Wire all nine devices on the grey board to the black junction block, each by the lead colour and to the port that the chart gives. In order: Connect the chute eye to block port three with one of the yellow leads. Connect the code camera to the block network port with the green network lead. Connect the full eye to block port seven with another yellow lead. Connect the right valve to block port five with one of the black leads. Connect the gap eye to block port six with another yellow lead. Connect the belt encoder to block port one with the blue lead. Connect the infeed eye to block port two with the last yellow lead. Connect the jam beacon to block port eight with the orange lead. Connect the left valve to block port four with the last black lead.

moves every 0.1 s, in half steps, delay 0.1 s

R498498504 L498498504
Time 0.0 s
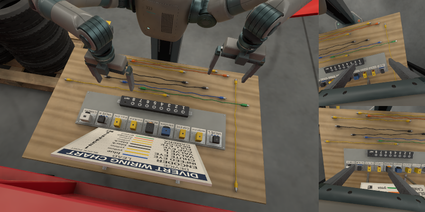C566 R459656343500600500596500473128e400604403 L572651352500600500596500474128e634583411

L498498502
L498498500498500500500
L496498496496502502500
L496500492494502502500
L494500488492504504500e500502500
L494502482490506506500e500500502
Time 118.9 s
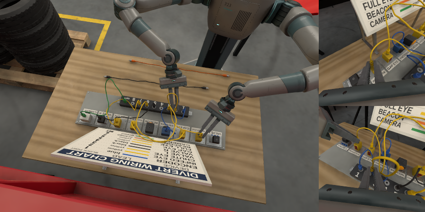C566 R526711338513570430402500482013e462646447 L556710304454571446423499564013e665629349

R512496514
R514496516
R512496516
R510496510
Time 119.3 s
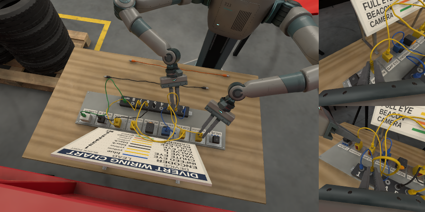C566 R527710340513570430402500482013e461646448 L556710304454571446423499564013e665629349

hold
hold
hold
R502500502
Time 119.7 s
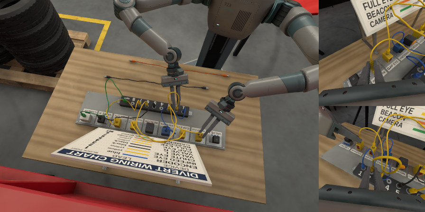C566 R528710341513570430402500482013e461646448 L556710304454570446423499564013e665629349

R502502502
R502510502
R502518502
R500522502e506510490
R502526502
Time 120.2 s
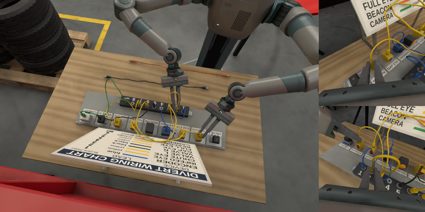C566 R528712341513570430402500482013e461647448 L556710304454570446423499564013e665629349

R500532502
R500538502
R500538502
hold
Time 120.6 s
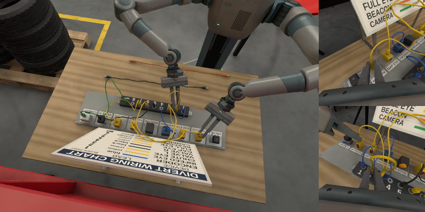C566 R528714341513569429402500482013e461649448 L556710304454570445423500564013e665630349

hold
hold
R500518502
R502506502
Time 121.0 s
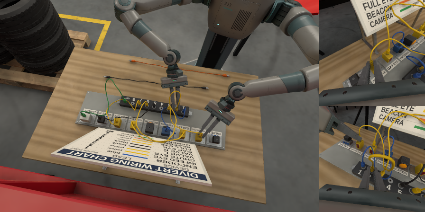C566 R528714341513568428402500482013e461650448 L556710304454570445423500564013e665630349

R502498502
R502494502
R502492502
hold
